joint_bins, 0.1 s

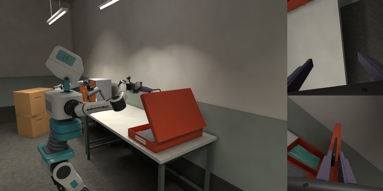R joints 111 58 -89 109 -141 70 36, 652 -316 1261, 95 -18 -25, -2 -85 52, 18. L joints 108 72 -89 116 -85 77 -48, 480 277 1060, 41 -22 -89, -91 2 -42, 126. Torso joints 356. Base. Camera -379 -1441 1512, 64 75 -19, 76 -65 1

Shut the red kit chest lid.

125 120 125 130 122 134 130 35 128 128 128 128 128 128 128 251 128 128 128 128
